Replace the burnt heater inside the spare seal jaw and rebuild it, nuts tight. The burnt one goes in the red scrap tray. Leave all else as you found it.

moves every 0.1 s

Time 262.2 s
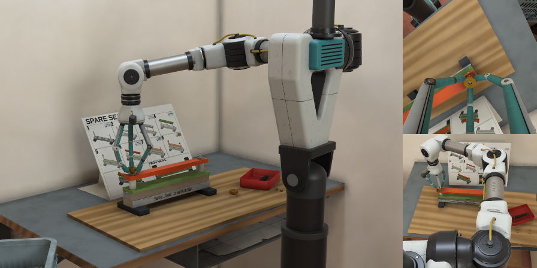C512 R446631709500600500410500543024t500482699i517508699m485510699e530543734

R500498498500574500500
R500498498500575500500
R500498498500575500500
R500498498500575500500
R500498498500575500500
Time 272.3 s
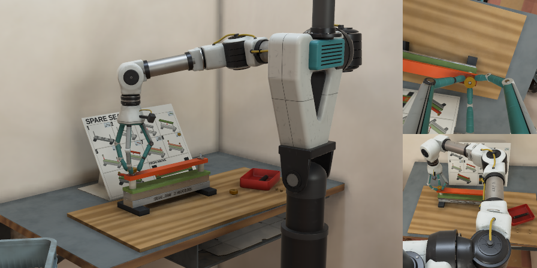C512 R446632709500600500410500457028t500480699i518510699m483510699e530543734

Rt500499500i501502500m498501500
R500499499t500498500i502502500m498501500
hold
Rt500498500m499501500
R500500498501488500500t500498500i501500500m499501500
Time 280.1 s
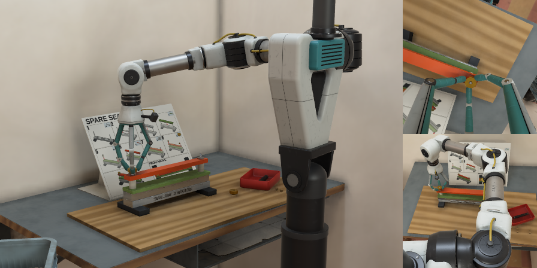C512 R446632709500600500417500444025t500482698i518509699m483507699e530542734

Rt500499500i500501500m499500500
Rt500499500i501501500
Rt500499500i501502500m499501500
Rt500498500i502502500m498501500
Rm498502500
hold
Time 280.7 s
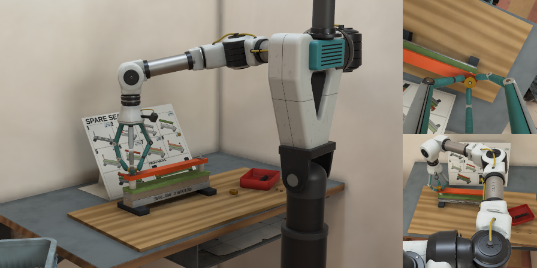C512 R446632709500600500417500444032t500479699i521511699m480509699e530543734

R500499499500496500500t500498500i501501500m499502500
R500499499500478500500t500498500m499502500
R500499499500457500500t500498500m499502500
R500499499500441500500i500501500
R500499499500433500500m500501500
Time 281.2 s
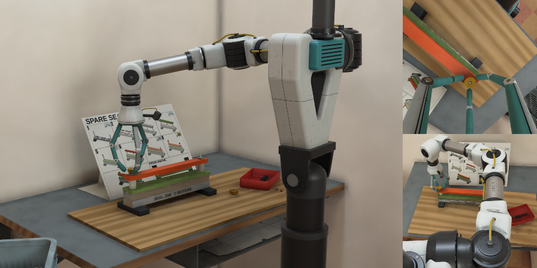C512 R446632709500600500450500414036t500476699i522512699m478512699e530543734

R500499499500431500500
R500499498500429500500t500499501
R500499498501429500500
R500499498501429500500
R500499498500429500500
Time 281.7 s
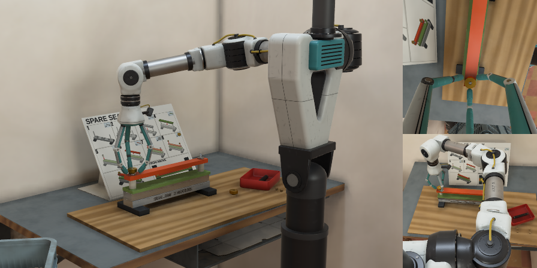C512 R446632709500600500534500406037t500475700i521512699m479512699e530543734

R500498498500429500500
R500499498500429500500
R500499499500429500500
R500499499500429500500
R500499498500429500500
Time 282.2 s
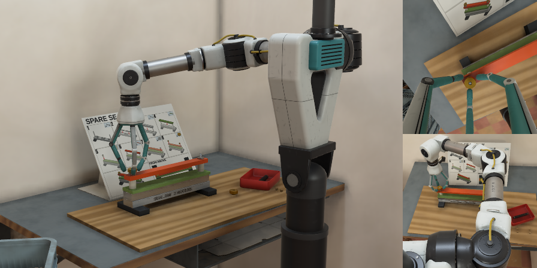C512 R446632709500600500599500485037t500475700i521512699m479512699e530544734

R501499498500429500500
R501499498500432500500t500503500i498499500m502499500
R501498498500444500500t500506500i496498500m504498500
R500498499500460500500i496498500
R500499499500477500500t500503500i496498500m504498500
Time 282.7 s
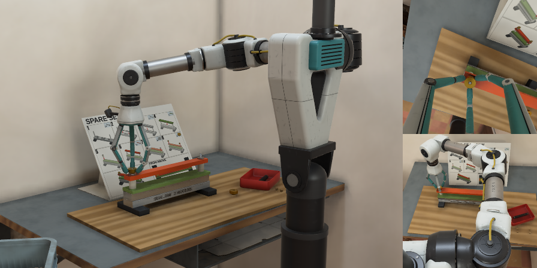C512 R446632709500600500583500556029t500480700i518511699m482510699e530544734

R500499499t500505499i495497499m505498499
Rt500509497i491494497m510495497
Rt500510497i489493496m512494496
Rt500507498i492495497m510495497
hold
R501499499500513500500m510496497
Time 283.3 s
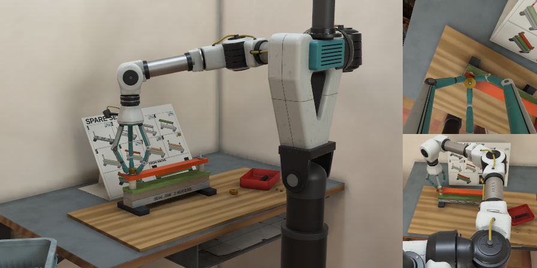C512 R446632709500600500577500564025t500482699i516510699m482509699e530544734

R501499499500535500500e499497500
R500499499500556500500
R500499499501569500500
R500499499501574500500i489499497m507492497
R501499499501576500500i489501497m504489497
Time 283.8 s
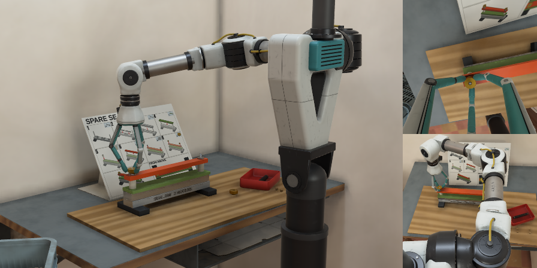C512 R446632709500600500600500491025t500482699i517506699m487515699e530543734

R501498499500576500500t500508497i488502497m504485496
R500498498500576501500t500509497i487502497m504482496
R500499499500576500500t500511497i486499497m507484496
R500499498500576500500t500510497
R500499498500577500500t500509497i486497496m511489495
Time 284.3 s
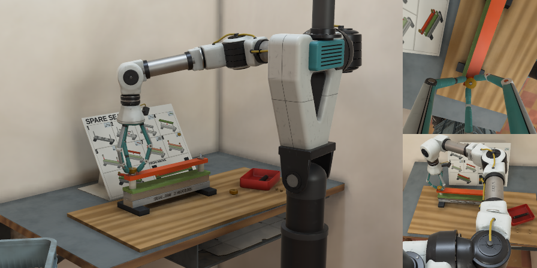C512 R446632709500600500543500410024t500484698i518507699m482507699e530543734

R501499497500577500500i483499495m514494495
R501499497500577500500t500507498i482504496m512491496
R501499497500577500500m513487495
R500499496500576500500m512487495
R499499497500576500500m509485495
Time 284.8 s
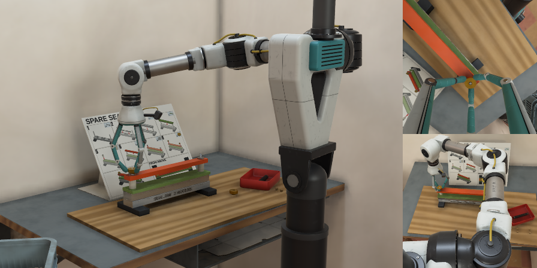C512 R446632709500600500443500418024t500482699i517507699m485513699e530543734

R499499498500564500500i483504496m507483495
R499499500500542500500
R500499499500521500500
Rt500510497i488492495m509494497
Ri488491495m509497498
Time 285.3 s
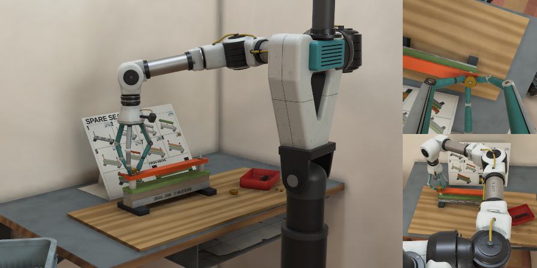C512 R446632709500600500412500452024t500482699i514514699m483504698e530543734

Ri488490495m510498498
Rt500507498i490493497m507498498
Rt500502499i496498499m502499499
Rt500499500i500501500m499499500
Rt500499500i501501500m499500500
Rt500499500m499500500
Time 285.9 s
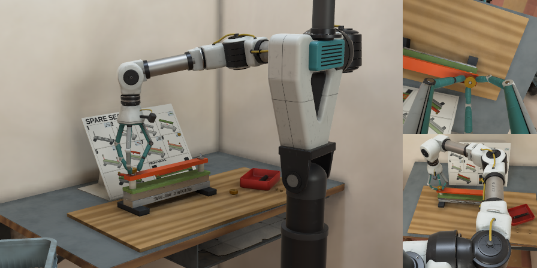C512 R446632709500600500412500453028t500480699i516514699m481506698e530543734

Rt500498500i502501500m498501500
Rt500497500i502502500
Rt500498500
Rt500498500i502499500m499503500
Ri503498500m499504501
R501499499500496500500i502498500m499504501
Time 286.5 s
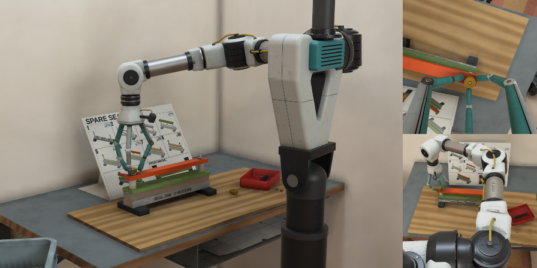C512 R446632709500600500412500453035t500476699i520514699m479509699e530543734

R501499499500477500500i502499500m499503501
R500499499500455500500t500499500i501499500
R500499499500437500500
R500499498500429500500m500501500
R500499498500427500500
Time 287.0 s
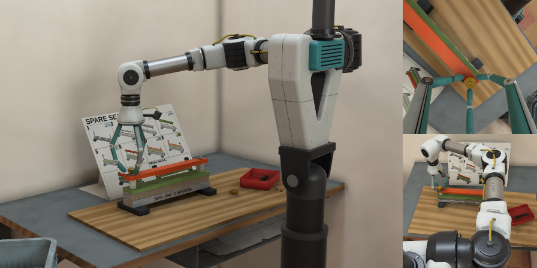C512 R446632709500600500461500408037t500475699i522513699m479512699e530543734

R500499498501426500500
R500499499501426500500e499498499
R500499499500425500500
R500498498500425500500
R500499498500425500500
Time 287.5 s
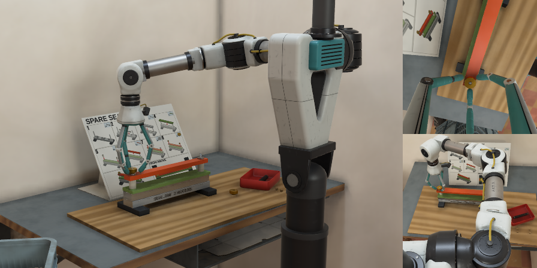C512 R446632709500600500549500413037t500475699i522513699m479512699e530543734

R500499498500425500500
R500499498500425500500
R500499498500425500500
R500499498500428500500t500502500i498498500m502499500
R500499498500441500500t500504500i496497500m504497500
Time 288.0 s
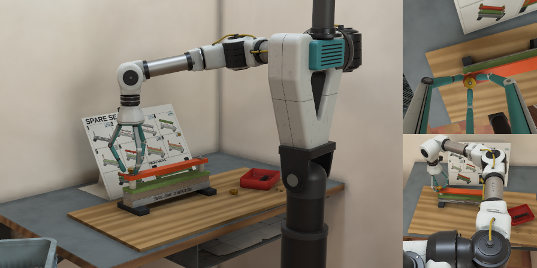C512 R446632709500600500600500506034t500476699i520512699m480512699e530543734

R500498499500458500500i496497500
R500498499500477500500t500504500i496498500m503498500
R501498499500489500500t500501500i497499499m503499499
Rt500504498i492496497m508496497
Rt500508497i488493495m513493495
